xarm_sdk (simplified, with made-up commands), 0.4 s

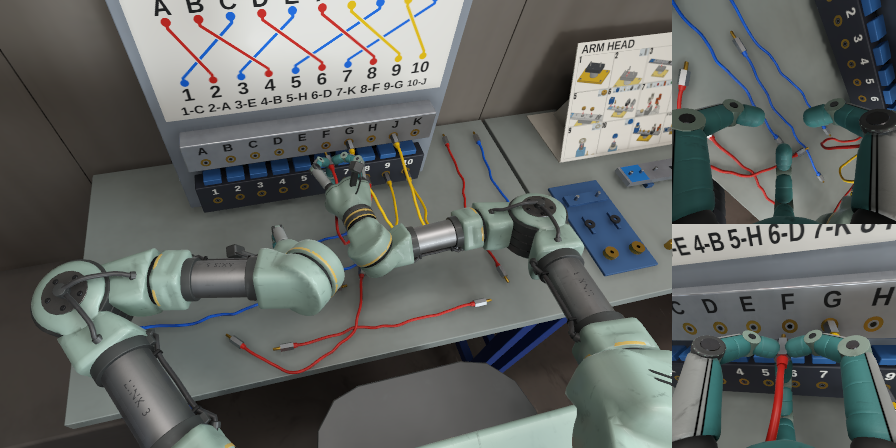R 662 20 1045, 99 12 -6, 6 -81 -58, 9, tips 0 -14 132, 11 4 133, -11 6 133. L 455 157 1020, 56 11 -82, 83 1 56, 42, tips 0 29 132, 26 -14 133, -25 -15 132. Base. Camera 74 168 1698, 55 -16 -82, -23 -97 3
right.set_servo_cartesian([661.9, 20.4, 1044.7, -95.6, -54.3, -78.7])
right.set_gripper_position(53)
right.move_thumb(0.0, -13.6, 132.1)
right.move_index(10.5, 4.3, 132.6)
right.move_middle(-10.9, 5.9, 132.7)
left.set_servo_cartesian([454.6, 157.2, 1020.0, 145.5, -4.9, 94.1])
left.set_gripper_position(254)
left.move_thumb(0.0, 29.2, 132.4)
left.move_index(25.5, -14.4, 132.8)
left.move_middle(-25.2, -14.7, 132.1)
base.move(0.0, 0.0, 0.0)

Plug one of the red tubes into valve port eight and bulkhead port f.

right.set_servo_cartesian([683.8, 17.0, 1044.5, -91.0, -54.8, -88.1])
right.set_gripper_position(0)
right.move_thumb(0.0, -8.6, 129.1)
right.move_index(1.5, 1.3, 126.6)
right.move_middle(-1.9, 0.9, 126.7)
left.set_servo_cartesian([454.7, 157.4, 1019.9, 145.5, -4.9, 94.1])
left.set_gripper_position(252)
left.move_thumb(0.0, 28.8, 132.4)
left.move_index(25.8, -14.4, 132.4)
left.move_middle(-26.0, -15.0, 131.9)
base.move(0.1, -0.1, 0.0)
